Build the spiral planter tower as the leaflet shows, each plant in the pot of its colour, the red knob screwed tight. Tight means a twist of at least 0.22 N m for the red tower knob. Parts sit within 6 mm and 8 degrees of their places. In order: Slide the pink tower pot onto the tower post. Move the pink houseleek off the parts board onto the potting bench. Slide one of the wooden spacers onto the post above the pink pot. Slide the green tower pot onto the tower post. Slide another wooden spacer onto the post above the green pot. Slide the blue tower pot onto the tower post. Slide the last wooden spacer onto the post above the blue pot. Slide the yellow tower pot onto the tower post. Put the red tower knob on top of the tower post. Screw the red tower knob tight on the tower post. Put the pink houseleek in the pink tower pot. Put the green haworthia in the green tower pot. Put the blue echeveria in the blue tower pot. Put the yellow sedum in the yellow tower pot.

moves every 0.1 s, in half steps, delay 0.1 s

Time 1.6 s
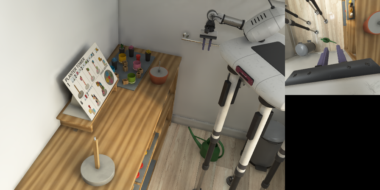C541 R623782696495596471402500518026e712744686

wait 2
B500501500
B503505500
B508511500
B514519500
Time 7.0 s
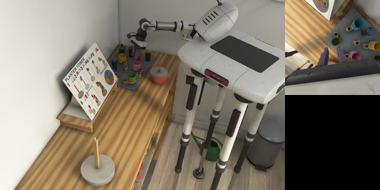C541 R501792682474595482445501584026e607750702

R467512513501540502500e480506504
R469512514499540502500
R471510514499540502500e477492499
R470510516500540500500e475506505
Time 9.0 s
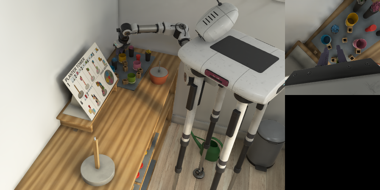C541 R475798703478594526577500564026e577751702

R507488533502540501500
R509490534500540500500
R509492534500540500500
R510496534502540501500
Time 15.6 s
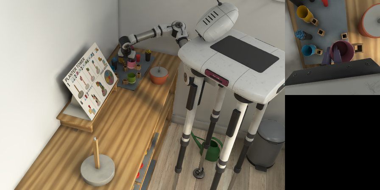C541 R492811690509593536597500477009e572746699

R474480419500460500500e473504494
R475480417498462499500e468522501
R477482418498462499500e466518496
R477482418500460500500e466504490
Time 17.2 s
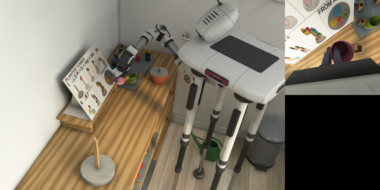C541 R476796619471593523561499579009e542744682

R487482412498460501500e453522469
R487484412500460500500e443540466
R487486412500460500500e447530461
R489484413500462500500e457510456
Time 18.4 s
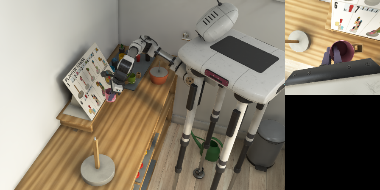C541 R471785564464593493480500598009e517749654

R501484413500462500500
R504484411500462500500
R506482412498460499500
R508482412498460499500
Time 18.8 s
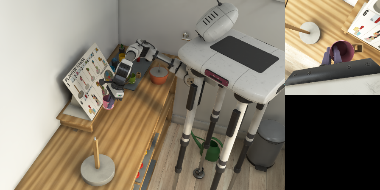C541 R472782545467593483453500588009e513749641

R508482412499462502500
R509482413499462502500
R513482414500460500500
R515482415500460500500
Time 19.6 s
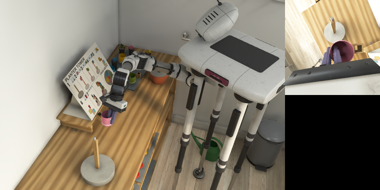C541 R479774509482593468413500549009e509751611

R522484434499470502500
R517488451499478502500
R509492471500486500500
hold
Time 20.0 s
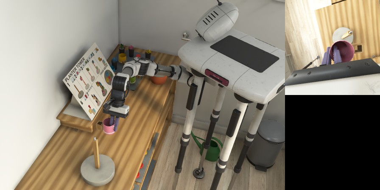C541 R483771495489593464404500528009e511751598

R501500498
hold
hold
hold
R489500482493500502500
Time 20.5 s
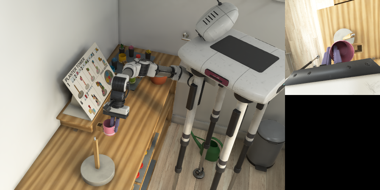C541 R484770494491593464403500526009e512751596

R478500462488500505500
R475502453486500504500
R478506456486500504500
R485516473
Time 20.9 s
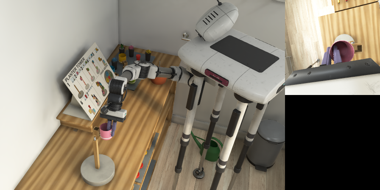C541 R480771486489590457403500526009e512752593

R495526490
R498532499
R499532502
R500530500
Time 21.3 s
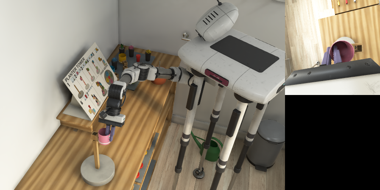C541 R479776484488588455403500526009e511755592

R502528499
R502518501
hold
hold
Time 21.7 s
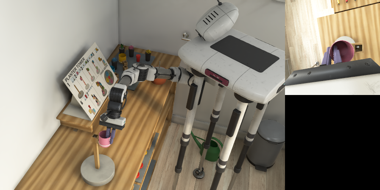C541 R479780484487588455403499526009e510757594

R499504498499500498500
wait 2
R500528500
R500554500
R500578500
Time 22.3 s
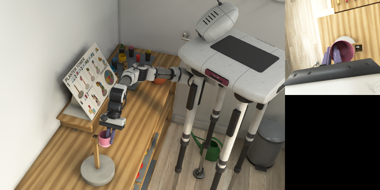C541 R479781484487588455403499526009e510758594

R495594496
R492612498
R492632498
R494656500
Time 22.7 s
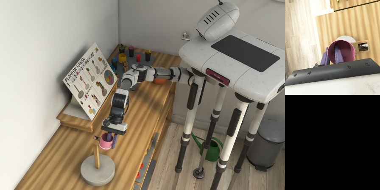C541 R480789484483587454404496527016e508762597

R491508495501500496500
hold
hold
hold
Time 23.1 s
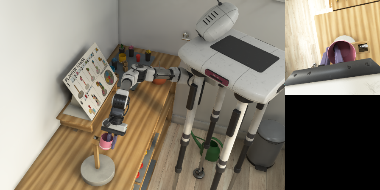C541 R480789484483588456404495527014e509761596

hold
R494514498
R494514498496502499500
R496512499
R496510499
R496508499
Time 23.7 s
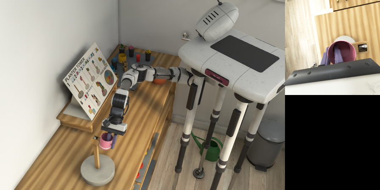C541 R480789484483588455404495526014e509761596

R496506499
R496504499
R496504499
R496502499
R496502499498502499500
R496500499501500498500
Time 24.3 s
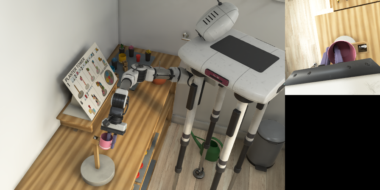C541 R479788484484588455404496526014e509761596

R496498499503500497500
R498496501506498495500
R496494501506498495500
R496492501506498495500
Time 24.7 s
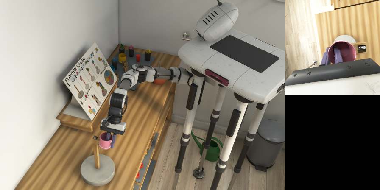C541 R479788484487590458403497524013e509760594

R496492501506498493500
R498492501508498494500
R499492502507498496500
R499494502506498495500
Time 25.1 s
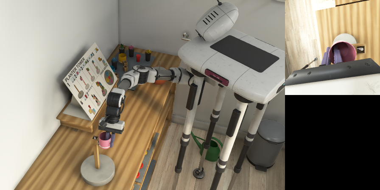C541 R479786484491592463402499521011e511758589

R499494502
R499496502502500499500
hold
hold
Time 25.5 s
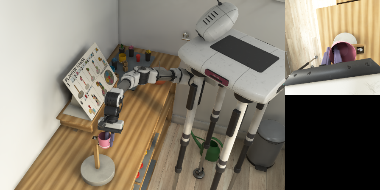C541 R479785484494593465402501519010e512758587

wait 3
R499498502504502501500
R499498502506500500500
R499498502507500498500
R499500504504500499500
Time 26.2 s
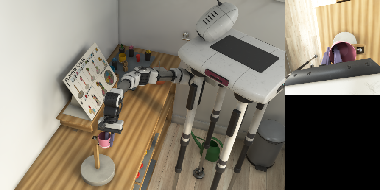C541 R479785484494594467402501518010e513757585

R499508504
R499514502502500501500
R498520501
R498522501
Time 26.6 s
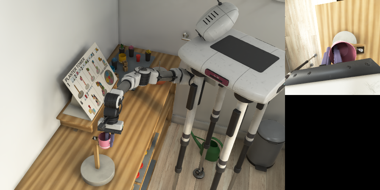C541 R479787485495595469402500518010e513757584

R498522501
R498522501
R498524501
R497522503
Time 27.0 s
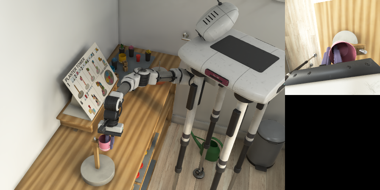C541 R479791485495595469402500518010e513759585

R497514503
hold
hold
R498524501
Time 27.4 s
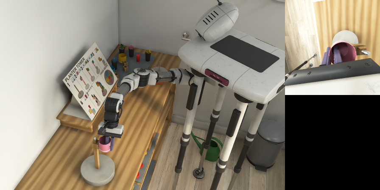C541 R479793485495595469402500518010e512760586

R498544501
R498562501
R499568504
R499574504
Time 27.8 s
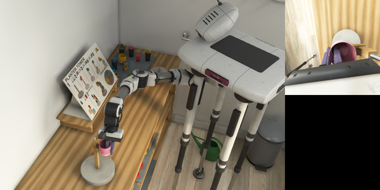C541 R479802485495595469402500518010e511764587

R497574503
R498572501
R497574503
R499574504
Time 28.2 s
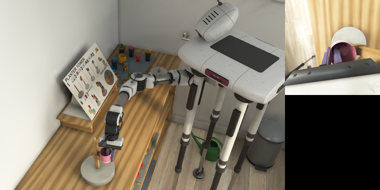C541 R479816485495595469402500518010e509771589

R499574504
R499572504
R497568503
R497556503
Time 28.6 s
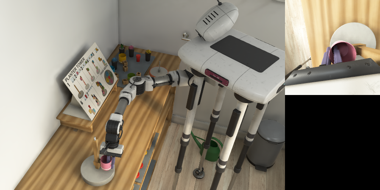C541 R479831485495595469402500517010e508778590

R497540503
R497522503
hold
hold
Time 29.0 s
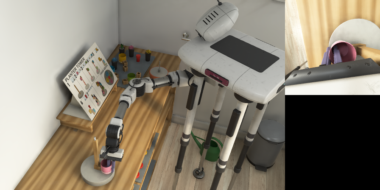C541 R479837485494595469402500518010e508782590

R499510504
R499514504
R499516504
R497520503
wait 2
R499512504501502498510
R499504504
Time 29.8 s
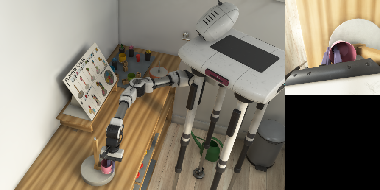C541 R479837485494595469402500518010e508782590

R499502502
R498502501498502499500
hold
R501496502
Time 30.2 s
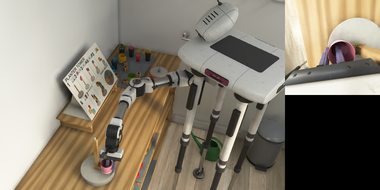C541 R478837485494595469402500518020e508782590

R502476507
R502454515
R504436520
R506428523
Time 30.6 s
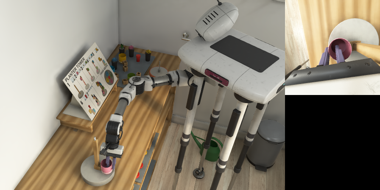C541 R479831487494595469402500519020e508780592

R505424525
R506424527
R505422533500504500500e497466530
R506426542500508500500e496472541
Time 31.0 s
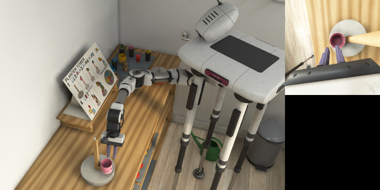C541 R480815493494595469402500519020e506772598

R509438567498516499500e494470569
R512454593498522499500e494474596
R511472610498526499500
R512482614498526499500
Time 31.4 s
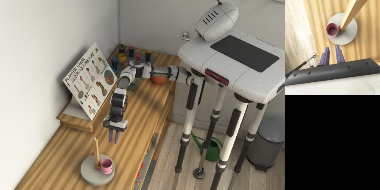C541 R481803509490594469405500531020e505766612

R513490615498526499500
R513494617498526501500
R513498617498526501500
R513500617500526500500
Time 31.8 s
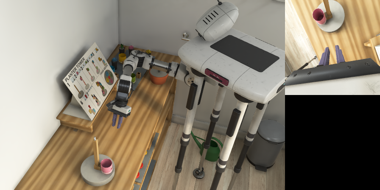C541 R483801533482593469413500549020e507764636

R513500617500526500500
R513500617498526499500e547508602
R513502617498526499500e553514602
R513504617498526501500e561510596
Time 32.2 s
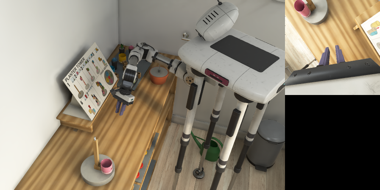C541 R485801557476593472423500564020e515764659

R513504617499526502500e568510594
R512504619499526502500
R512506619500526500500
R513506617500526500500
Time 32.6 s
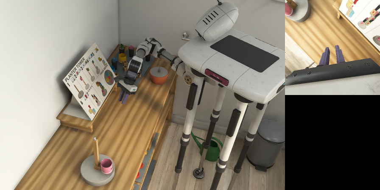C541 R487801582469592476437500577020e529766679

R513504617499526502500
R515504617499526502500
R515506617499526502500
R513506617499526502500e598530550
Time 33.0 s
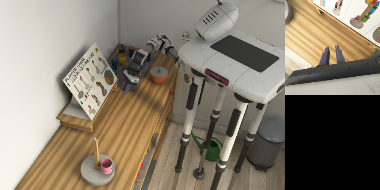C541 R490802606464591481453500588020e548770695

R513506617499526502500
R513506617499526502500
R513506617499526502500
R512506619499528502500
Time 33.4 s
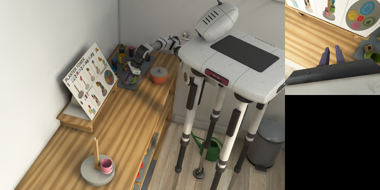C541 R492804631460591487470500595020e568776705

R514506619501528502500
R514506619501526502500
R515506617501526502500
R515506617499526502500e570522498
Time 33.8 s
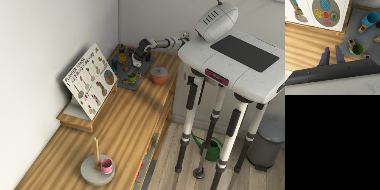C541 R494805656456590495489500599020e588780708

R515506617501526502500e564520496
R514506619501526502500e558516495
R514506619501526502500e550514494
R514504619501526502500e542512494
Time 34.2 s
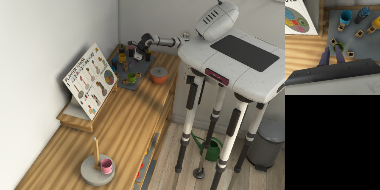C541 R496806681455589504508500600020e602785708

R515506617501526502500
R515504617501526502500
R515504617501528502500
R516504620501528502500
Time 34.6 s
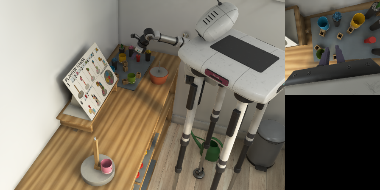C541 R499807706454588512526500597020e610787707

R516504620501526502500
R516504620503526503500
R517502618503526503500
R517502616502526501500
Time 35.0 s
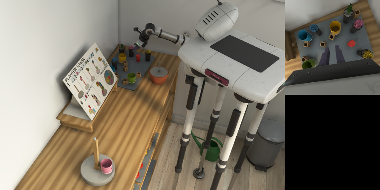C541 R501808731456587521544500590020e613787707

R516502613502526501500
R514502607503524503500
R512500585503520503500
R507498561502514501500
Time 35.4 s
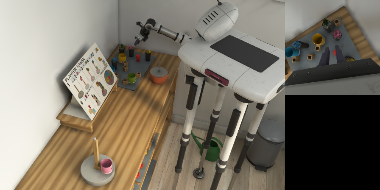C541 R504809754459587529559500581020e610785707

R501498530
R499500510
hold
hold
hold
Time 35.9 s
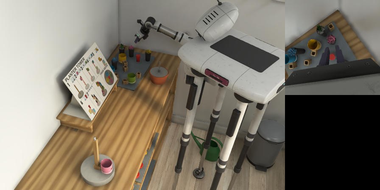C541 R504808760461586532563500578020e608784707

hold
R500500500500500500540
R500500500500500500540
R500500500500500500540
R500500500500500500540
R500500500500500500540
R500500500500500500530
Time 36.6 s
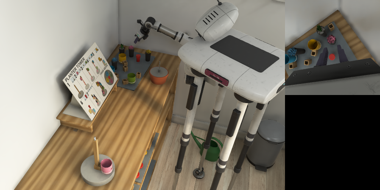C541 R504808760461586532563500578038e608784707

hold
hold
R498502501
R484514510
